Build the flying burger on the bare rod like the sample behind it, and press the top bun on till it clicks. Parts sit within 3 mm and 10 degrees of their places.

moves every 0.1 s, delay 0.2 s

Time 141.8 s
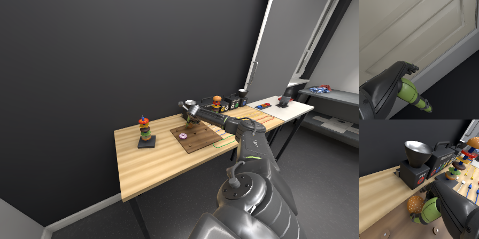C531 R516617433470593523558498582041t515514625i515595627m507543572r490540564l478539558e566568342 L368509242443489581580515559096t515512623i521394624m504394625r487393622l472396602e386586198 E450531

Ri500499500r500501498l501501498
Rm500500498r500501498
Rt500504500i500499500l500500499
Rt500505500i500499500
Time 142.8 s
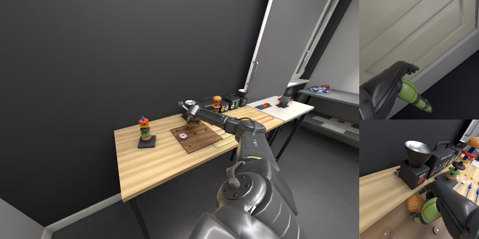C531 R516618433470593523558498582038t515515624i516591627m507543569r490541561l479540555e566569342 L368509242443489581580515559096t515512623i521394624m504394625r487393622l472396602e386586198 E450531

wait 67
Rt500498500i500502499m500500501r500500501l500500501
Rt500487501i500505499m500500504r500500502l500500502
Rt500481500i500507498m500500505
Rt500483499r500500502l500500502
Rt500491499r500500502l500500502
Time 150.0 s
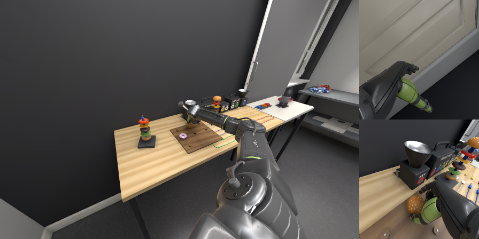C531 R517618433470593523558498582055t515500625i516597626m507543573r490541563l478540557e566568342 L368509242443489581580515558096t515512623i521394624m504394625r487393622l472396602e386586198 E450531

Rr500500502
Rr500500502
Rl501499501
hold
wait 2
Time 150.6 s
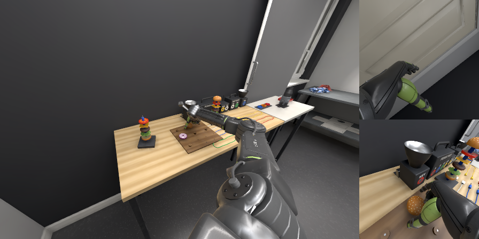C531 R517618433470593523558498582062t515495624i516599625m507543574r490541566l479539560e566568342 L368509242443489581580515559096t515512623i521394624m504394625r487393622l472396602e386586198 E450531

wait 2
R500498500t500505500i500493500
R501498500
R501498500t500504500i500494500
Rt500504500i500494500
Rt500505500i500494500
Ri500494500
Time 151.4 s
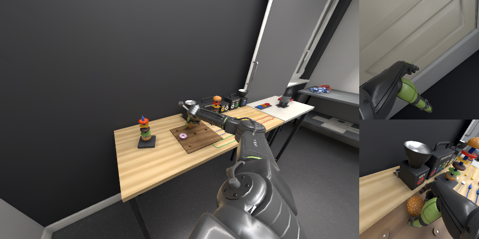C531 R517617433470593523558498582052t515500624i516590625m507543574r490541566l479539560e566569342 L368509242443489581580515559096t515512623i521394624m504394625r487393622l472396602e386586198 E450531

Rt500504500i500494500
Rt500504500i500494500
Rt500504500i500495500
Rt500504500i500495500
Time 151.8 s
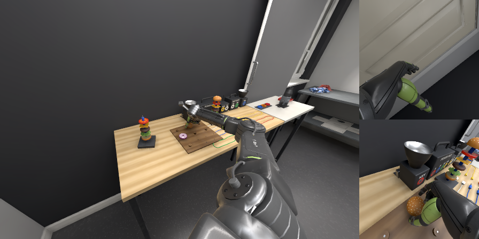C531 R517617433470593523558498582042t515505624i516582625m507543574r490541566l479539560e566569342 L368509242443489581580515559096t515512623i521394624m504394625r487393622l472396602e386586198 E450531

Rt500504500i500495500
Rt500504500i500495500
Rt500504500i500496500
Rt500501500i499500500
